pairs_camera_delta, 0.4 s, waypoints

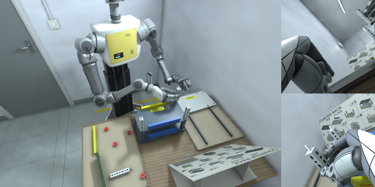R 217 5 906, 93 3 37, 26 66 -70, 14, tips 17 40 136, 27 72 137, 8 71 139, -11 43 72. L 385 -22 1178, 32 82 -47, -6 51 86, 0, tips 22 -47 87, 19 -52 135, 7 -47 81, -11 -43 72. Base. Camera 871, -2 -71 -71

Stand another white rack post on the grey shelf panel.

R: position x=-1 y=+1 z=+1 rotation rx=-1.0 ry=+0.9 rz=+3.8 grip=-14 thumb thumb_x=+6 thumb_y=+25 thumb_z=-10 index index_x=-1 index_y=-7 index_z=-2 middle middle_x=-1 middle_y=-15 middle_z=-5 ring ring_x=-1 ring_y=+0 ring_z=-1 | L: rotation rx=+0.0 ry=+0.0 rz=+0.0 thumb thumb_x=+0 thumb_y=+0 thumb_z=+0 index index_x=+0 index_y=-1 index_z=+0 middle middle_x=+0 middle_y=+0 middle_z=+0 ring ring_x=+0 ring_y=+0 ring_z=+0 | base forward=+0 left=+0 turn_left=+0.0
